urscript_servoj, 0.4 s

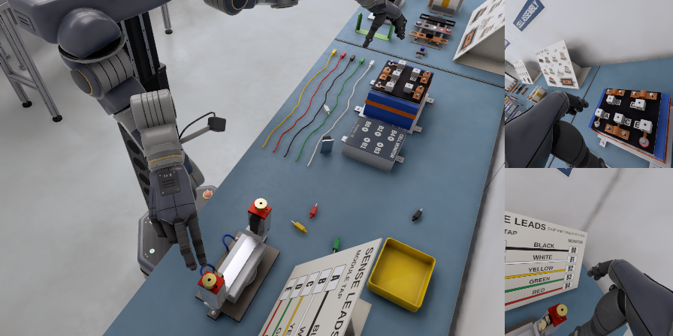R joints 0 39 16 126 -27 -106 6, 456 -357 278, 29 -12 -95, 69 -66 29, 96, tips 15 -10 123, 24 102 125, 6 104 125, -10 40 67, -21 39 59. L joints 85 69 -65 103 39 -94 55, 441 510 231, 8 1 -100, -59 -81 -6, 96, tips 15 12 123, 21 -106 124, 4 -106 125, -13 -107 122, -28 -104 102. Torso joints 638. Base. Camera 754 -587 902, -38 52 -76, 81 59 -1
servoj([0.0036, 0.6735, 0.2826, 2.1964, -0.4646, -1.8578, 0.1000]) # right
rq_move(0) # right
set_thumb([0.015, -0.010, 0.123]) # right
set_index([0.024, 0.102, 0.125]) # right
set_middle([0.006, 0.104, 0.125]) # right
set_ring([-0.010, 0.040, 0.067]) # right
set_little([-0.021, 0.039, 0.059]) # right
servoj([1.4778, 1.2106, -1.1285, 1.8051, 0.6881, -1.6360, 0.9585]) # left
rq_move(0) # left
set_thumb([0.015, 0.012, 0.123]) # left
set_index([0.021, -0.106, 0.124]) # left
set_middle([0.004, -0.106, 0.125]) # left
set_ring([-0.013, -0.107, 0.122]) # left
set_little([-0.028, -0.104, 0.102]) # left
set_torso([0.638])
set_base([0.000, 0.000, 0.0000])

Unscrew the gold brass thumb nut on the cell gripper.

servoj([-0.1408, 0.7147, 0.2717, 2.0164, -0.8735, -1.8756, 0.4430]) # right
rq_move(101) # right
set_thumb([0.015, 0.012, 0.124]) # right
set_index([0.024, 0.079, 0.125]) # right
set_middle([0.006, 0.083, 0.125]) # right
set_ring([-0.010, 0.040, 0.066]) # right
servoj([1.4785, 1.2077, -1.1311, 1.8045, 0.6858, -1.6331, 0.9583]) # left
set_torso([0.639])
